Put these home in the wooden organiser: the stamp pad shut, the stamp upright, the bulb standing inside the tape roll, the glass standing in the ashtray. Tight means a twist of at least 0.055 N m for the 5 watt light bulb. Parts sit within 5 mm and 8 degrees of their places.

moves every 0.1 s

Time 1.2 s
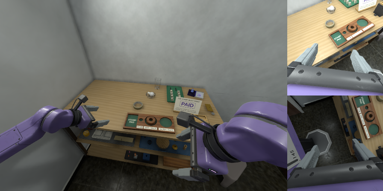C538 R532585285466591522530489595094e630545246 L450604341542564564569523432094e372583244 E506538

hold
B501500497
B503500491
B506500481
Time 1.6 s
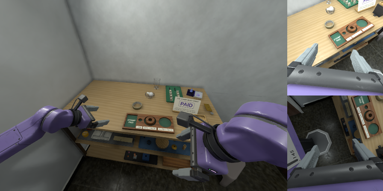C538 R532585285466591522530489595094e630545247 L450604341542564564569523432094e372583243 E506538

B509500471
L502500501 B512500461
L502500501 B515499453
R501500500 B518499445
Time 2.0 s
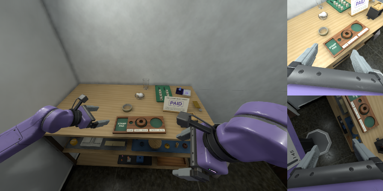C538 R532585285466591522530489595094e629545248 L451604341542564564569523432094e372583240 E506538

L501500501 B520499438
B522499432
R501500500 L501500501 B523498426
B525498422
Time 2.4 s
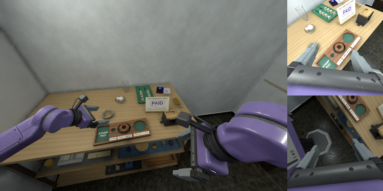C538 R532585285466591522530489595094e629546248 L451604341542564564569522432094e372582239 E506538

B526498420
L501500500 B527498419
B527498416
B527498416
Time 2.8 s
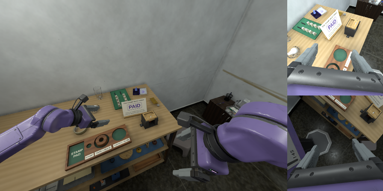C538 R532585285466591522530489595094e629546248 L451604341542564564569522432094e372582238 E506538

B526498418
B525498421
B524498424
B523498429
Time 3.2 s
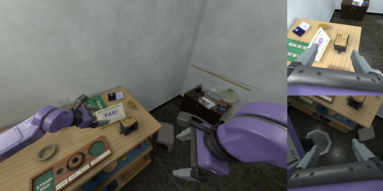C538 R532585285466591522530489595094e629546248 L451604341542564564569523432094e372582239 E506538

B521498435
B519498442
B517499449
B514499457
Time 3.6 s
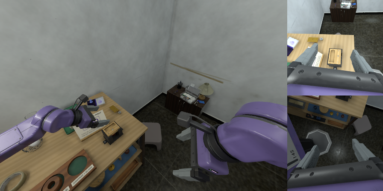C538 R532585285465591522530489595094e629546247 L451604341542564564569523432094e372582241 E506538

L499500499 B511499465
B508499474
L499499498 B505499484
R499500500 L498499498 B503499493
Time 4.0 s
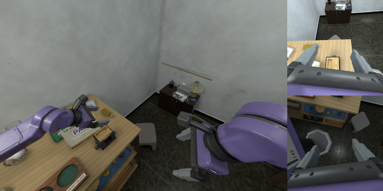C538 R532585285465591522530489595094e630546246 L450604341542564564569523432094e372582243 E506538

B508499497
B521499498
B536499499
B549500502
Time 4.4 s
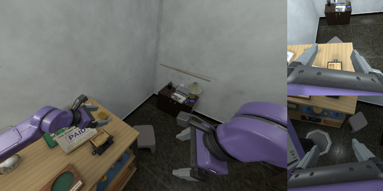C538 R532585285466591522530488595094e630546245 L450604341542564564569523432094e372583242 E506538

B557500502
L500502503 B560500500
B559500498
B553500499
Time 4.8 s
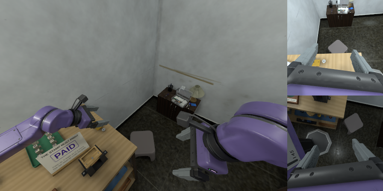C538 R532585285466591522530489595094e630545243 L450604341542564564569522432094e372583240 E506538

B544500499
B531500500
B516500501
hold
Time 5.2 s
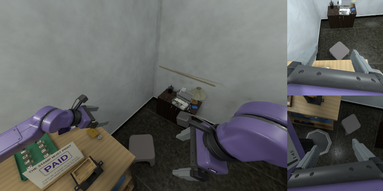C538 R532585285465591521530489595094e630545244 L450605341542565564569522432094e372582242 E506538

R499498494
hold
hold
hold
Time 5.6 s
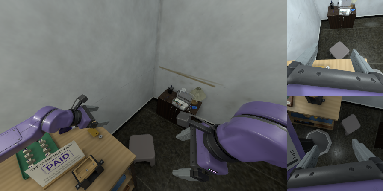C538 R532585285466591522530489595094e630545246 L450604341542564564569523432094e372583243 E506538

hold
hold
hold
hold
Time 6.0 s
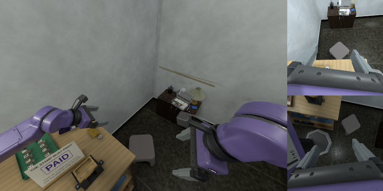C538 R532585285466591522530489595094e630545246 L450604341542564564569523432094e372583244 E506538

hold
L491503503499496500497
L479507506497492501490
L464512510495487501500
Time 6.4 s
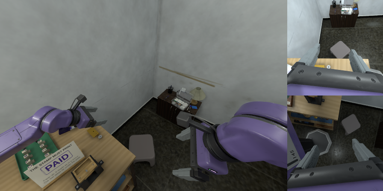C538 R532585285466591522530489595094e630545246 L446606342538566565573522435084e372583243 E506538

L453515514494483501493
L445518517493479501500
L442520517492478501493
L442521517491478501500
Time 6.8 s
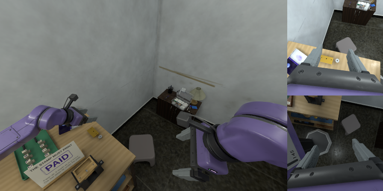C538 R532585285466591522530489595094e630545246 L428612347523571566586517452070e372585240 E506538

L442522516491478500492
L442523516492477500500
L441525516492477499493
L442526516492477499500
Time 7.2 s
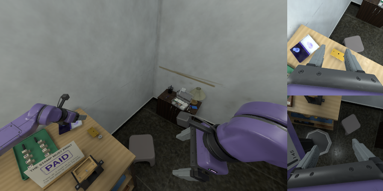C538 R532585285466591522530489595094e630545246 L408620353506578562596513475055e372584241 E506538

L442526516492478498493
L443527515493478498500
L442527515493477497500
L443528515493477497500
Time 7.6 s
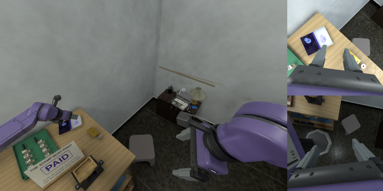C538 R532585285466591522530489595094e630545246 L388629358493583555600508500048e372582245 E506538

L443528515493477496500
L444528515494478495500
L444527515494478495497
L445528514495478495497
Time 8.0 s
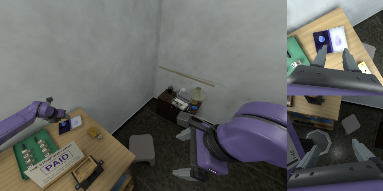C538 R532585285466591522530489595094e630545246 L369639363485588545597503525045e374579254 E506538

L448529514495479495500
L460529511497484496500
L473526508498489497500
L487518504
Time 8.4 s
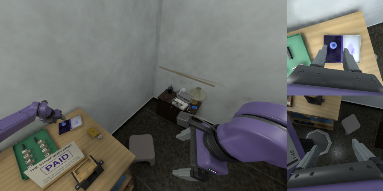C538 R532585285466591522530489595094e630545246 L355649366482591538590500543045e377576264 E506538

L495509502
hold
hold
hold
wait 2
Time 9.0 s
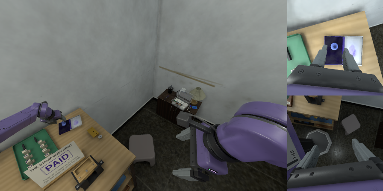C538 R532585285466591522530489595094e630545246 L355650367482591538590500543045e377576266 E506538

L499509503500499500492
L497519506500499500487
L496525508
L496524508
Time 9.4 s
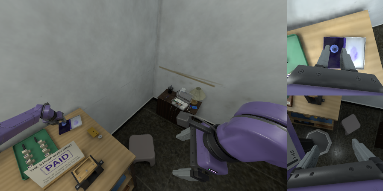C538 R532585285466591522530489595094e630545246 L354656369482591538590500544032e379576270 E506538

L497516505
hold
hold
hold
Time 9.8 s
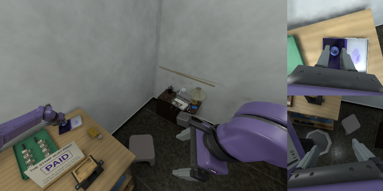C538 R532585285466591522530489595094e630545246 L353659370481591538590500544032e380577273 E506538

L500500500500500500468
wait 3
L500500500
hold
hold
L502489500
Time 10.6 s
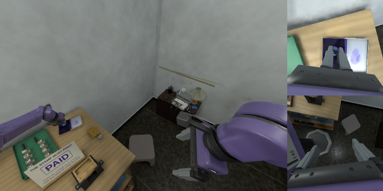C538 R532585285466591522530489595094e630545246 L353659370481591538590500544016e380577273 E506538

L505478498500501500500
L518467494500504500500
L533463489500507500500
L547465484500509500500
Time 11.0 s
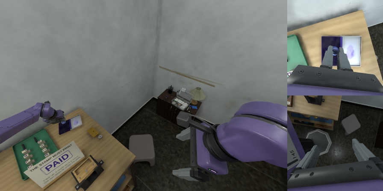C538 R532585285466591522530489595094e630545246 L358650368483591539591500541017e378575267 E506538

L554469482500511500500
L558473481499511500500
L560474481499512500500
L561474480499512500500
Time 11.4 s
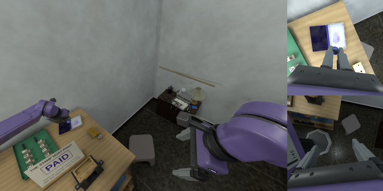C538 R532585285466591522530489595094e630545246 L377640362487591541596500529016e374577257 E506538

L560474480500512500500
L560475479500511500500
L560475479500512499500
L561476479499512499500
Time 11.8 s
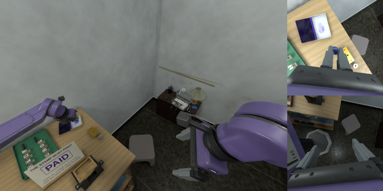C538 R532585285466591522530489595094e630545246 L397631355493590542599501516016e373579253 E506538

L561476480499512499500
L562478479499512500500
L562479479500512500500
L562480479500512500500
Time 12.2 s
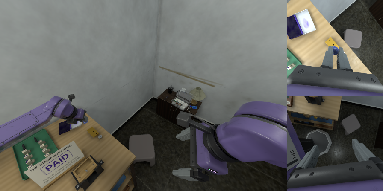C538 R532585285466591522530489595094e630545246 L418623348499590543600501502016e374577254 E506538

L562481479500512500500
L561482479499512499500
L559484479499512499500e508486523
L550487483499510499500
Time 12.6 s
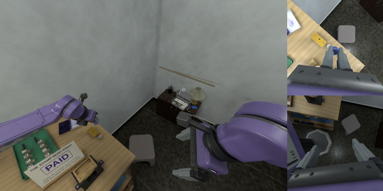C538 R532585285466591522530489595094e630545246 L439617342504590542599501488016e375572261 E506538

L539491486500508500500
L523495492500505500500
hold
L503499499
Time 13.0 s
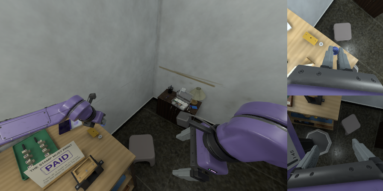C538 R532585285466591522530489595094e630545246 L449615338507591542598501481016e377569265 E506538

hold
hold
B500500501
B500500506
B500500513
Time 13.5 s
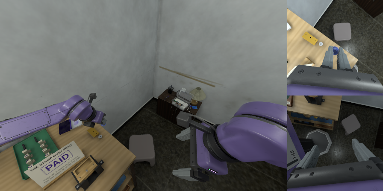C538 R532585285466591522530489595094e630545246 L449615338508591541598501481016e377569265 E506538

B500500521
L498500500 B500500528
R499500500 B500500535
B500500541
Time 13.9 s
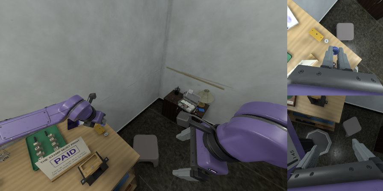C538 R532585285466591522530489595094e630545246 L449615338508591542598500481016e377569265 E506538

B500500547
B500500553
B500500559
L499500499 B500500563
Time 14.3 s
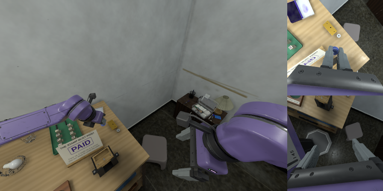C538 R532585285466591522530489595094e630545246 L449615338508591541598500481016e377569265 E506538

R499500500 B500500568
B500500572
B500500576
B500500579
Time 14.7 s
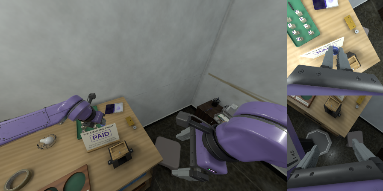C538 R532585285466591522530489595094e630545246 L449615338508591541598500481016e377569265 E506538

L500500500500499500500 B500500582
B500500585
B500500586
B500500587
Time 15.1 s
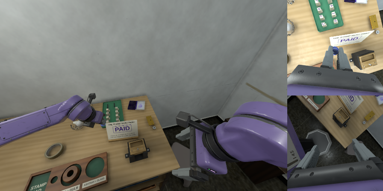C538 R532585285466591522530489595094e630545246 L449615338507591542598500482016e377569265 E506538

B500500587
B500500588
L500499499 B500500587
B500500585
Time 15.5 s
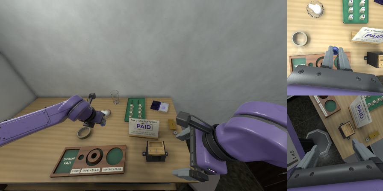C538 R532585285466591522530489595094e630545246 L449615338507591542598500482016e377569265 E506538

B500500583
B500500581
L500500500 B500500578
B500500574
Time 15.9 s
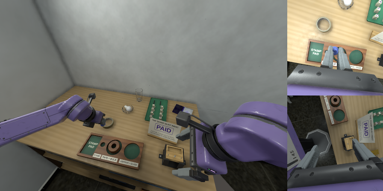C538 R532585285466591522530489595094e630545246 L449614338507591542598500482016e377569265 E506538

B500500569
B500500565
B500500560
L501500500 B500500555
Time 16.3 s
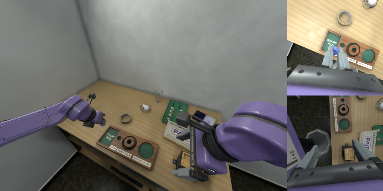C538 R532585285466591522530489595094e630545246 L448615338507591542598500482016e377569265 E506538

B500500549
B500500543
B500500536
L501499500 B500500530
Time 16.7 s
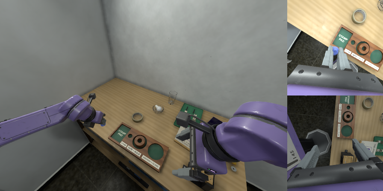C538 R532585285466591522530489595094e630545246 L449615338507591542598500482016e377569265 E506538

L501499500500501500500 B500500523
R501500500 B500500516
L501500501 B500500509
hold
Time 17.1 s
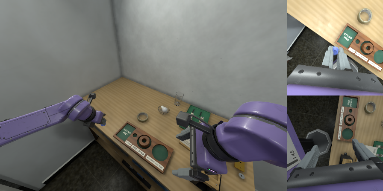C538 R532585285466591522530489595094e630545246 L449614338508591542598500481016e377569265 E506538

R501500499 L501500500
hold
hold
hold
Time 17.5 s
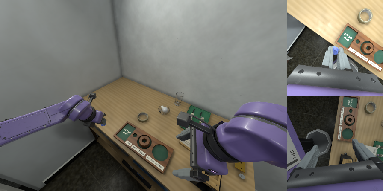C538 R532585285466591522530489595094e630545246 L449615338508591541598500481016e377569265 E506538

L509508502500501500500
L520516504500502500500
L534528508500503500500
L543536510500504500500
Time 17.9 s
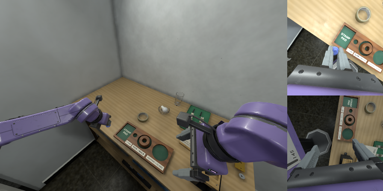C538 R532585285466591522530489595094e630545246 L456621340508591541598501479016e380567271 E506538

L549542511500505500500
L552544511500505500500
L553545511500505499500
L553546511500505499500
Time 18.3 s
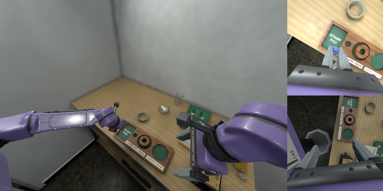C538 R532585285466591522530489595094e630545246 L473636344510591540596501473016e391565287 E506538

L551546510500505499500
L547546509500505499500
L536542507500504499500
L524535504
